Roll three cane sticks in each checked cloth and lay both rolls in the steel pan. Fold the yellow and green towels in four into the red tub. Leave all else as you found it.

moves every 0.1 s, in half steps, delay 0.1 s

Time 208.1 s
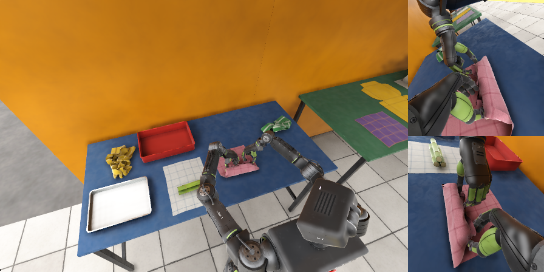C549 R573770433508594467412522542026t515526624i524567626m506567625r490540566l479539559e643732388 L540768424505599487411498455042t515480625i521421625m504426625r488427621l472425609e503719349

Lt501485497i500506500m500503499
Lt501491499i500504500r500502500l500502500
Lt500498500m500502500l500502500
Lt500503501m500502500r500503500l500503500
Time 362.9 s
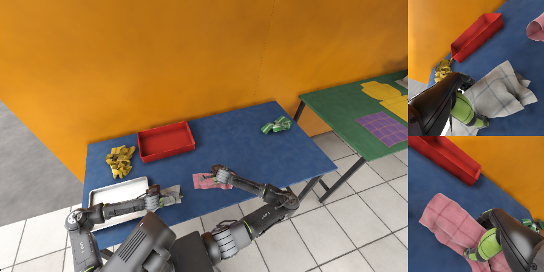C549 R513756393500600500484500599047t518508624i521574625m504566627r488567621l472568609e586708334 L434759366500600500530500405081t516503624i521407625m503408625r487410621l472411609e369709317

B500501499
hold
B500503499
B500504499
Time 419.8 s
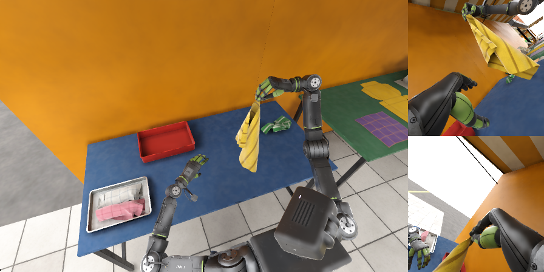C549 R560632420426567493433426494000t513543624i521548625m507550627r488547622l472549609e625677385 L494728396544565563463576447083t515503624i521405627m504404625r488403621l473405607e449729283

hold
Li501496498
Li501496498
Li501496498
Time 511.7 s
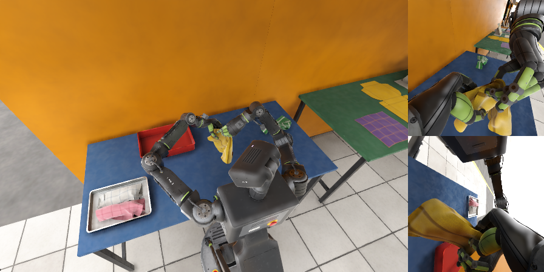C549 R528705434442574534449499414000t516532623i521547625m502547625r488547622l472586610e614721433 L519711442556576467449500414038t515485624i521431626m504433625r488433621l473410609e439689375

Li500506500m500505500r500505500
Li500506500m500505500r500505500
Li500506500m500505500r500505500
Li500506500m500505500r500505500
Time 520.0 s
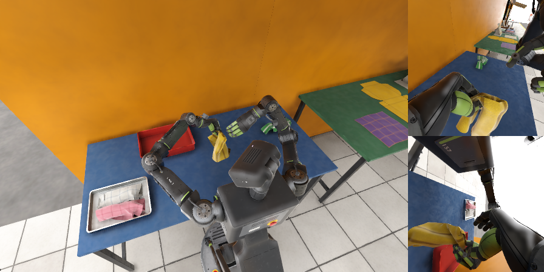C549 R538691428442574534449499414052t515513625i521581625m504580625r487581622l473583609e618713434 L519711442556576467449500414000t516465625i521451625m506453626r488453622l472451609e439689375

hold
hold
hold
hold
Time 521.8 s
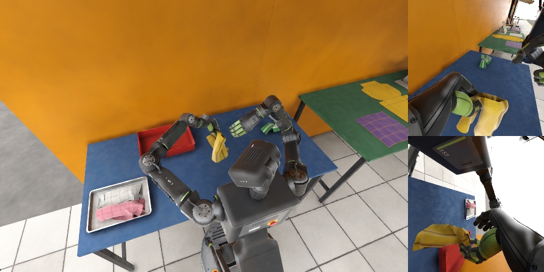C549 R546691427447578533441494419052t515513625i521581625m504580625r487581622l473583609e625713432 L516711442553580473455499411000t516465625i521451625m506453626r488453622l472451609e437685372

R548496497484516492500 L477494498507486516500
R544498498484516492500 L477496498506486513500
R537498497483518493500 L478496496506488513500
R531498497483518493500 L476496495507488516500
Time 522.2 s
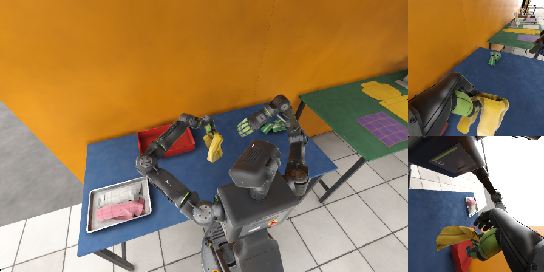C549 R555691427455584529432489427052t515513625i521581625m504580625r487581622l473583609e631712430 L511710442548586480464499407000t516465625i521451625m506453626r488453622l472451609e436682368

R526496499483518493500 L476496495507486516500
R519498501483518495500 L478496496508486514500
R513500501484518498500 L477496498508488514500
R510502502484518502500 L477496498505488515500
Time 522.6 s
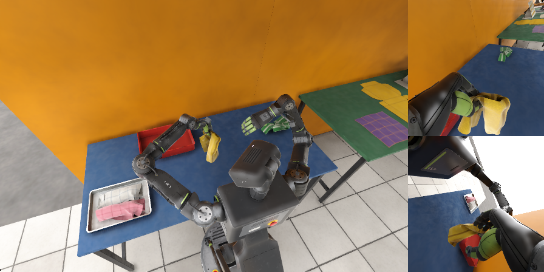C549 R560691427462589524422483439052t515513625i521581625m504580625r487581622l473583609e636711427 L506710442540591489473500404000t516465625i521451625m506453626r488453622l472451609e434677364

R510504502483518504500e530506484 L478496496505486515500e502472484
R508508501483518504500 L478496496508486514500i497521489
R508512501483520504500 L478494496508488514500
R508514501483520504500 L478496496505488515500
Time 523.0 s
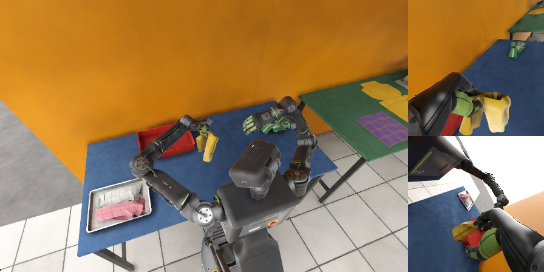C549 R562693427462591518416474453052t515513625i521581625m504580625r487581622l473583609e642713424 L501710442530595497483503402000t516465625i522451625m506453626r488453622l472451609e434672360

R506516502483518504500 L478496496505486515500
R506520502483518504500 L478498496507486516500
R506522500481518504500 L477496498507488516500
R506524500483518504500 L478496496505488515500
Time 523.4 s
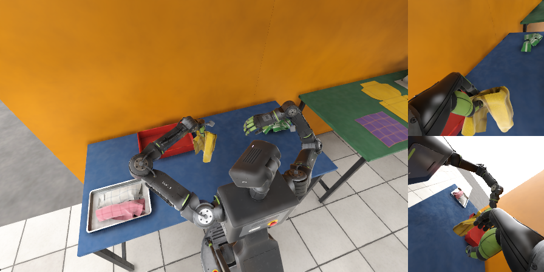C549 R564697428461591511411466470052t515513625i521581625m504580625r487581622l473583609e648716419 L496710442519598504492506400000t516464625i522451625m506453626r488453622l472451609e434668357

R504524500483518504500 L478496496506486513500
R504526500484518502500 L478498496508486514500
R502528501484518502500 L477498498507488516500
R502526501486516503500 L480498496506490513500e507484494
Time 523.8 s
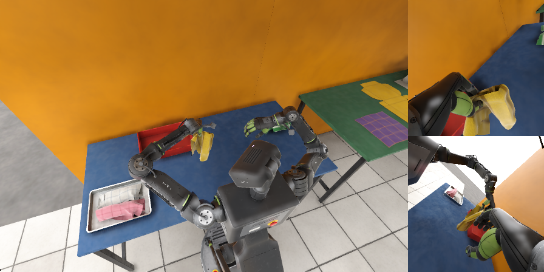C549 R565704428459591504409460489052t515513625i521581625m504580625r487581622l473583609e656720411 L490710441507599511503510401000t516464624i522451625m506453626r488453622l472451609e435665355

R503522499488514504500 L484496496505490510500
R501516498490510503500 L488496498503492508500
R499510497493506502500 L490498498502494505500
R498504499497504501500 L494500498501498503500
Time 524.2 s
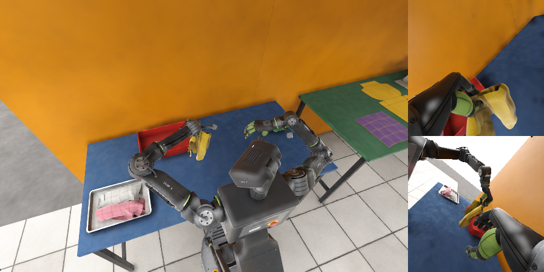C549 R565708428458591501409458499052t515513625i521581625m504580625r487581622l473583609e660721407 L487709441500599513507513401000t516464624i522451625m506453626r488453622l472451609e436663354

hold
hold
R500498496
hold
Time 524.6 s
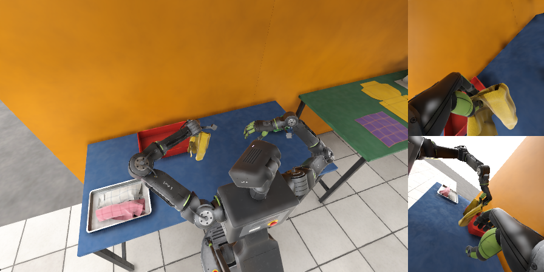C549 R565708429457590501410457501052t515513625i521581625m504580625r487581622l473583609e660721406 L486710442499599513508513401000t516464624i522451625m506453626r488453622l472451609e436663354

hold
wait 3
R497498497 L497498497
hold
hold
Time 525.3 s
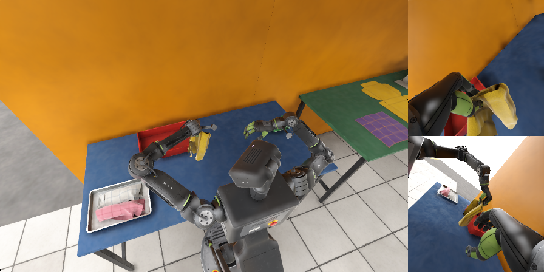C549 R565708428457590501410457501052t515513625i521581625m504580625r487581622l473583609e660721406 L486710441499599513508513401000t516464624i522451625m506453626r488453622l472451609e436663354

hold
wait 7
L489494500500498500500
L480490503500496500500
L467486507502494501500
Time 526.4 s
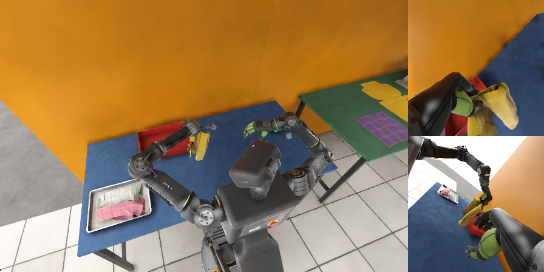C549 R565708428457590501410457501052t515513625i521581625m504580625r487581622l473583609e660721406 L485709442499599513509513401000t516464624i522451625m506453626r488453622l472451609e436663354

L460484510502494501500
L454484512500494500500
L456484513500494500500
L457486516500492500500
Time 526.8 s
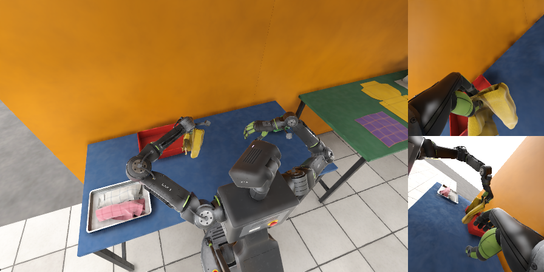C549 R565708428457591501409457501052t515513625i521581625m504580625r487581622l473583609e660721406 L475706445499599514513514402000t516464624i522451625m506453626r488453622l472451609e434664352

L460486521502492501500e502498501
L461488523501494503500e505496504
L462490526501492503500
L463494529500492500500
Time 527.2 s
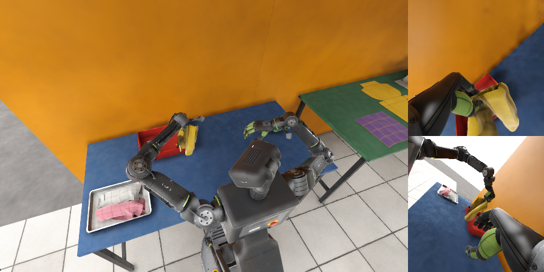C549 R565708428458591501409457501052t515513625i521581625m504580625r487581622l473583609e660721407 L466704450497599514519514403000t516464624i522451625m506453626r488453622l472451609e435664353

L465496529500492500500
L468498533502492501500
L471500536502494501500
L473500537502494501500
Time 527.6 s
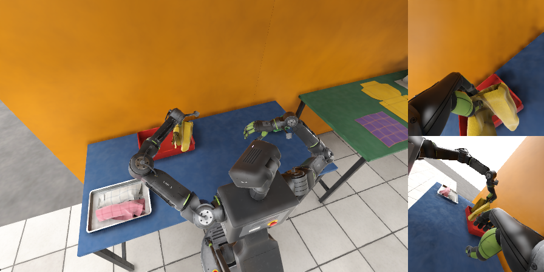C549 R565708428458591501409458501052t515513625i521581625m504580625r487581622l473583609e660721407 L460704457496599514524514404000t516464624i522451625m506453626r488453622l472451609e436665356

L475502537500494500500
L477504538500494500500e518502531
L478508539502494501500e518502531
L481516533502494501500
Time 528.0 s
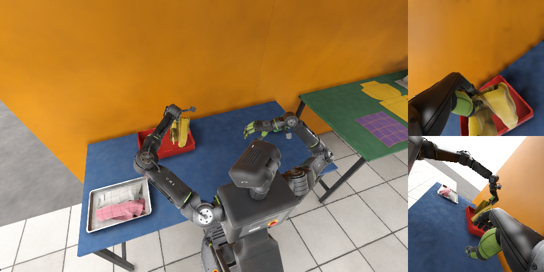C549 R565708428458591501409458501052t515513625i521581625m504580625r487581622l473583609e660721406 L454705466496599513528514405000t516464624i522451625m506453626r488453622l472451609e439667363

L485526528
L490536520
L495542513
L496542511
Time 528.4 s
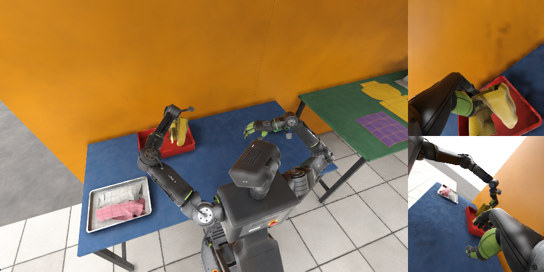C549 R565708428457591501409457501052t515513625i521581625m504580625r487581622l473583609e660721406 L451713472496599513530514406000t516464624i522451625m506453626r488453622l472451609e440671368

L495542513
L493540519
L491536522502500501500e509518521
L492534527504500501500e513516522
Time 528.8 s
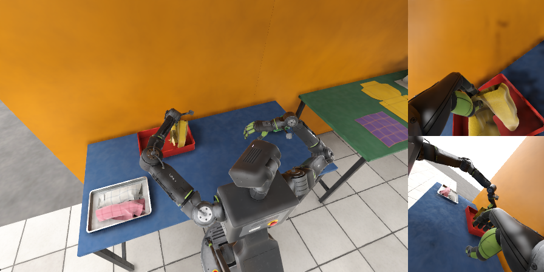C549 R565708428458591501409457501052t515513625i521581625m504580625r487581622l473583609e660721406 L450722476495599513530514406000t516464624i522451625m506453626r488453622l472451609e441675371

L491532529
L491530529504500500500
L489532528
L491534529504500501500
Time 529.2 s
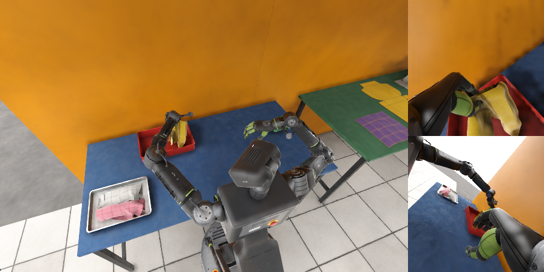C549 R565708428457591501409457501052t515513625i521581625m504580625r487581622l473583609e660721406 L448729483495599516530516406000t516464624i522451625m506453626r488453622l472451609e443679376

L492536525506500502500
L494536521506500502500
L492538520506500502500
L493538519506500500500
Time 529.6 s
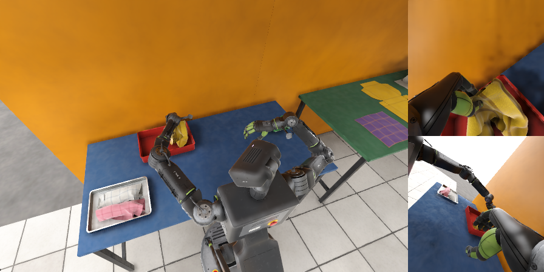C549 R565708428457591501409457501052t515513625i521581625m504580625r487581622l473583609e660721406 L446739489494598519529520406000t516464624i522451625m506453626r488453622l472451609e447687382

L493540517506500500500
L494536515506500502500e515520517
L496530511
L497520507504498501500
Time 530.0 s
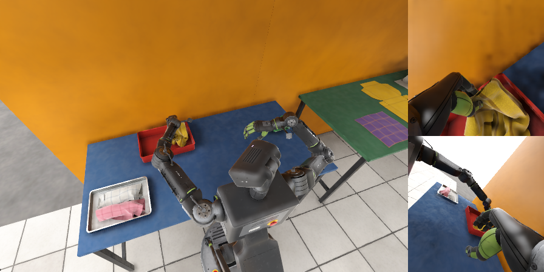C549 R565708428458591501409458501052t515513625i521581625m504580625r487581622l473583609e660721406 L445746493493597522529523407000t516464624i522451625m506453626r488453622l472451609e449691384

L497516503
L498508499502500501500
hold
hold
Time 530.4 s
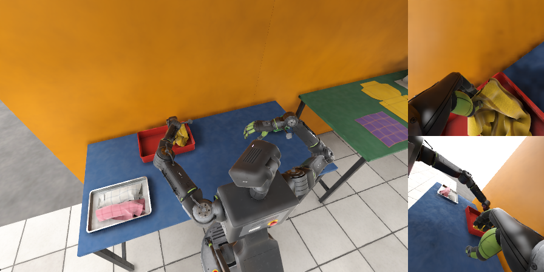C549 R565708428457590501410457501052t515513625i521581625m504580625r487581622l473583609e660721406 L444749494492597523529525408000t516464624i522451625m506453626r488453622l472451609e450693385

L499496497
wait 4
R499492497e497492503 L499492497
R499480497e499480502 L499480497e502486501
R499466497e499468502 L499464497e502472501
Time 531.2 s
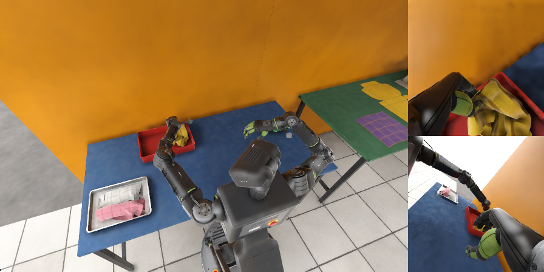C549 R565707428458591501409458501052t515513625i521581625m504580625r487581622l473583609e660721406 L444748494492597523529525408000t516464624i522451625m506453626r488453622l472451609e450693385

R501452498e495462507 L501452496e502462501
R500454496e493464506 L500454496e502464501
R500460496e496466505 L499462497e501468503
R499464497e497466501 L499466497e501468503
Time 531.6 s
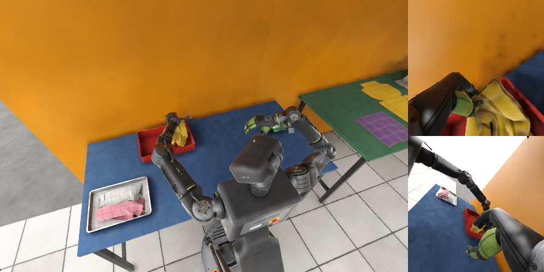C549 R565698428458591501409458501052t515513625i521581625m504580625r487581622l473583609e660713407 L444739494492597523529525408000t516464624i522451625m506453626r488453622l472451609e450685385

R499460497e497462501 L501460498e501462503
R499456497e499456502 L500454496e501456503
R499460497e499460502 L500456496e502462501
R500464496e497466501 L500464496e501470503
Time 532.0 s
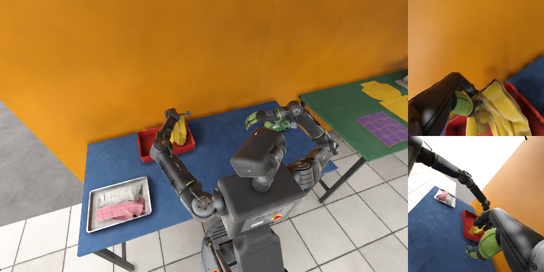C549 R565689428458591501409458501052t515513625i521581625m504580625r487581622l473583609e660702407 L444730494492597523529525408000t516464624i522451625m506453626r488453622l472451609e450675385

R500462496e497464501 L499464497e503468503
R499460497e497462501 L499460497e503464503
R501458498e497460501 L499456497e503462503
R501462498e500460500 L500460496e503464503
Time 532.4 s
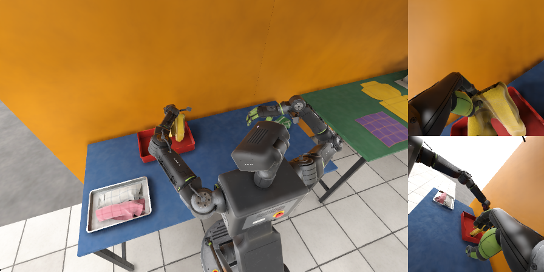C549 R565680428457591501409457501052t515513625i521581625m504580625r487581622l473583609e660694407 L444721494492597523529525408000t516464624i522451625m506453626r488453622l472451609e450666385

R500472496e501468496 L500472496e503472503
Re501482496 L501488496e503486503
hold
R499500497
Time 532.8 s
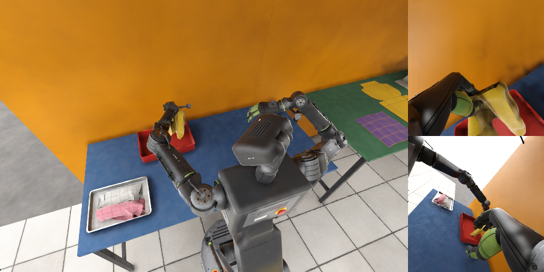C549 R565677428457591501409457501052t515513625i521581625m504580625r487581622l473583609e661689406 L444718494492597523529525408000t516464624i522451625m506453626r488453622l472451609e450662385

hold
hold
hold
L500496496
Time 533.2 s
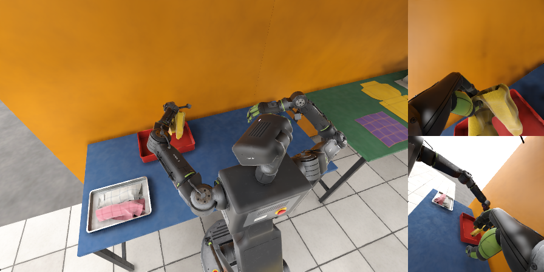C549 R565677428457591501409457501052t515513625i521581625m504580625r487581622l473583609e661689406 L444718494492597523529525408000t516464624i522451625m506453626r488453622l472451609e450662385

hold
hold
hold
hold
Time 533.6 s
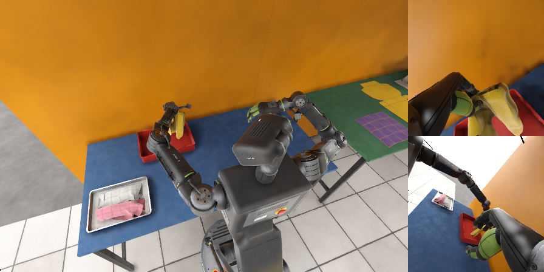C549 R565677428457591501409457501052t515513625i521581625m504580625r487581622l473583609e661689406 L444718494492597523529525408000t516464624i522451625m506453626r488453622l472451609e450662385

hold
hold
hold
hold
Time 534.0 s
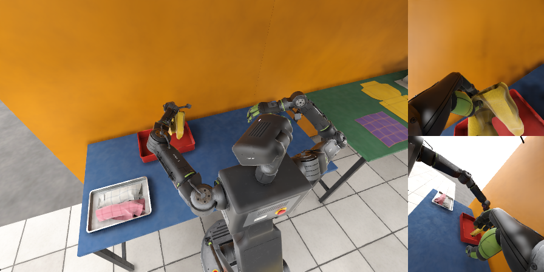C549 R565677428457590501410457501052t515513625i521581625m504580625r487581622l473583609e661689406 L444718494492597523529525408000t516464624i522451625m506453626r488453622l472451609e450662385

hold
hold
hold
hold
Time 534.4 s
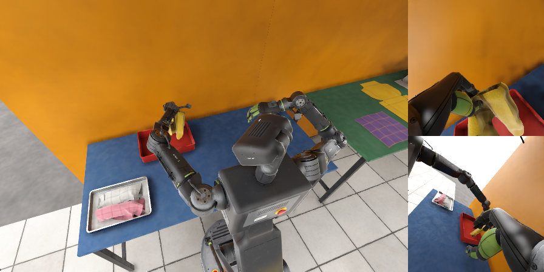C549 R565677428457590501410457501052t515513625i521581625m504580625r487581622l473583609e661689406 L444718494492597523529525408000t516464624i522451625m506453626r488453622l472451609e450662385

hold
hold
hold
hold
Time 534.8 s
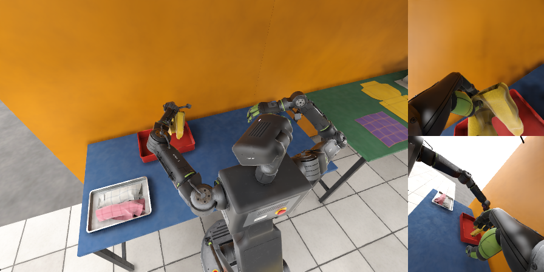C549 R565677428457591501410457501052t515513625i521581625m504580625r487581622l473583609e661689406 L444718494492597523529525408000t516464624i522451625m506453626r488453622l472451609e450662385

hold
R497502501496504500500 L500488494
R496506505489510500500 L502478490498498499500
R493512508485516501500 L502466488498494499500
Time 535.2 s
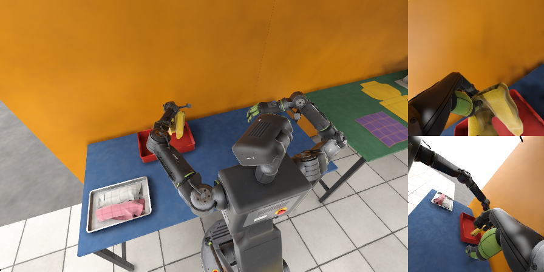C549 R564678429457590499410457504052t515513625i521581625m504580625r487581622l473583609e661689406 L444717494492597523529525408000t516464624i522451625m506453626r488453622l472451609e449662385

R491516512483522500500 L506460485498494499500
R490520513480524501500 L508456484500494500500
R489520513478524500500 L508456484498494499500
R489520513478522500500 L510456485498494499500
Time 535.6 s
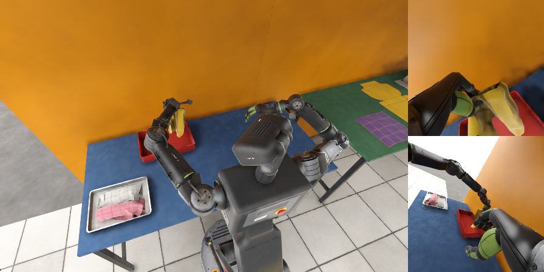C549 R562682432456590492413460527052t515513625i521581625m504580625r487581622l473583609e662689404 L446707491492597522534523409000t516464624i522451625m506453626r488453622l472451609e448655383

R489520513480522501500 L513458484498494499500
R489522513480524501500 L515460482499494497500e504470495
R489522511480524501500 L515460482499492497500
R489522511480524501500 L517462479498492499500
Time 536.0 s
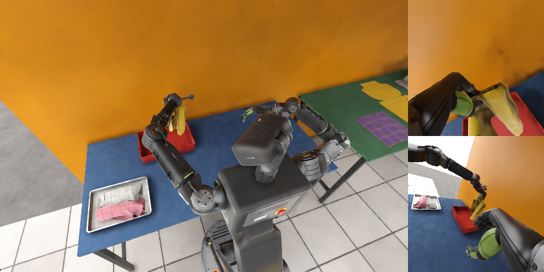C549 R560687435454588487418464545052t515513625i521581625m504580625r487581622l473583609e663689404 L449700488492598520538522410000t516464624i522451625m506453626r488453622l472451609e448650381

R487522510480524501500 L522466476498492499500
R487524510478524500500 L525472475498486499500
R487524512480522501500 L528478472498482499500
R487524510480522501500 L532484472498482499500
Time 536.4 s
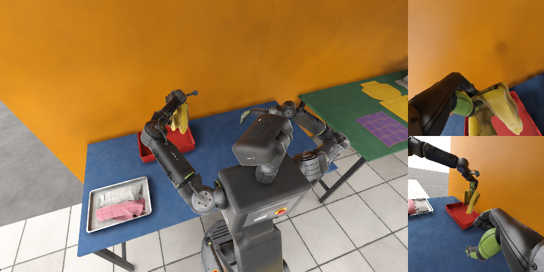C549 R558692438451585482429473564052t515513625i521581625m504580625r487581622l473583609e662690404 L454694484491598518546520414000t516464624i522451625m506453626r488453622l472451609e449644380

R487526510478524500500 L534484474498480499500
R487526510480524501500 L535486475498480499500
R487526510480524501500 L537486476500482500500e527478508
R488526508484524507500 L539490477500482500500e529480509
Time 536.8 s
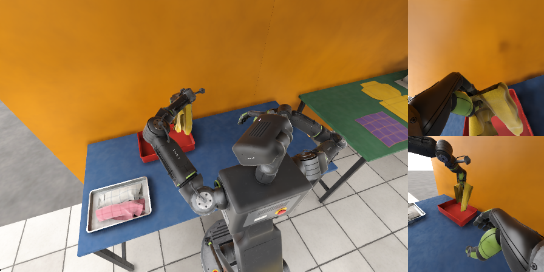C549 R555698441446581478442483579052t515513625i521581625m504580625r487581622l473583609e661692405 L462691479489598516558519421000t516464624i522451625m506453626r488453622l472451609e452640380

R489526506489524513500 L537490478498482499500e528484511
R489528506490526515500 L537490478498484499500e526486510
R489530506492526516500 L538492478498486499500
R487532506492526516500 L538494478498486499500
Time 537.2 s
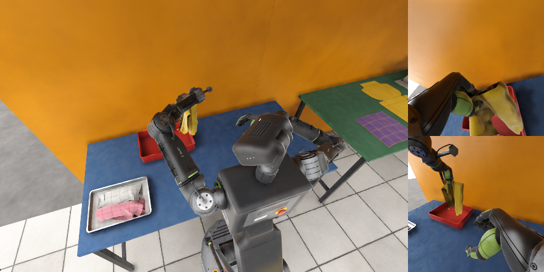C549 R552704443435574482459486590052t515513625i521581625m504580625r487581622l473583609e661696403 L470689474487598514568519429000t516464624i522451625m506453626r488453622l472451609e458635381

R485530505492526516500 L538492480501486498500
R483532504490524515500 L538494480501486498500
R485534505490524515500 L538494480498486499500
R485534505492526516500 L540494481498486499500
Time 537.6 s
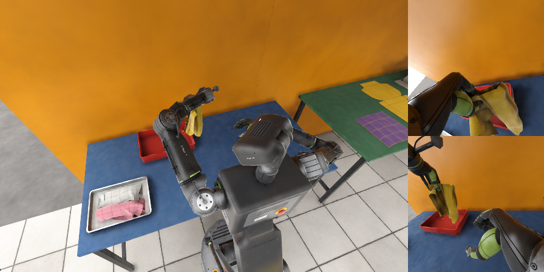C549 R548711445424564490478489597052t515513625i521581625m504580625r487581622l473583609e660703400 L479688470487598512575518437000t516464624i522451625m506453626r488453622l472451609e463633383

R486534503492526514500 L540494481500486500500
R484534502490526513500 L540496481500488500500e534492511
R484534502490526515500 L538498480498488499500e535492509
R484532502492524514500 L533498483498488499500
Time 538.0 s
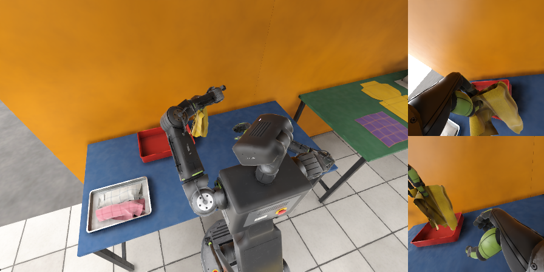C549 R545720447415553503501496600052t515513625i521581625m504580625r487581622l473583609e652721392 L489688466486598510582517445000t516464624i522451625m506453626r488453622l472451609e472631386

R487528501494520510500 L527496485500490500500
R489520500495514507500 L520496488500494500500
R492512499498510506500 L514498491500496500500
R496506499
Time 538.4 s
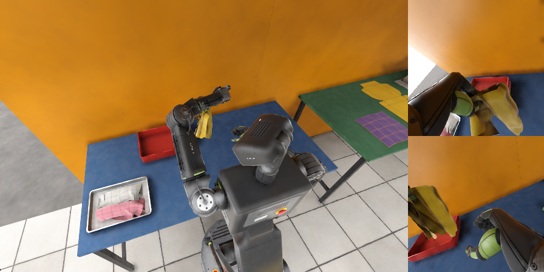C549 R543724448413548510512500599052t515513625i521581625m504580625r487581622l473583609e646729388 L494687464485599509584517449000t516464624i522451625m506453626r488453622l472451609e475631387

hold
R499498497500500500500
L499498497501500498500
hold
hold
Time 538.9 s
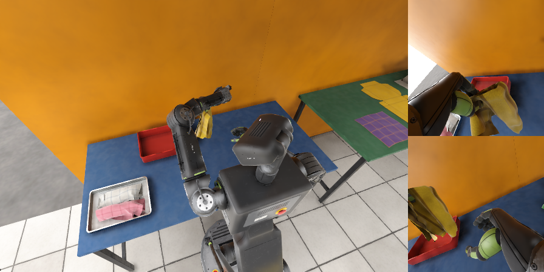C549 R542725448413547512513500599052t515513625i521581625m504580625r487581622l473583609e645730386 L495688464485599509585517450000t516464624i522451625m506453626r488453622l472451609e476631388

hold
hold
hold
hold
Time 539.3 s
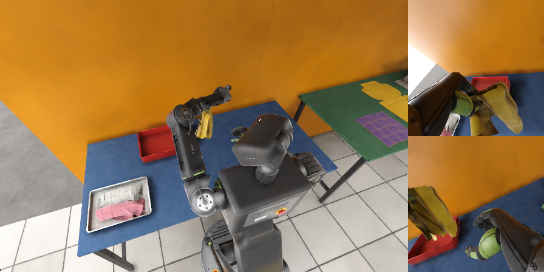C549 R542725448413547512513500599052t515513625i521581625m504580625r487581622l473583609e645730386 L495688464486599509585517450000t516464624i522451625m506453626r488453622l472451609e476631388

hold
hold
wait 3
R490498494499502502500
R480498492501506503500
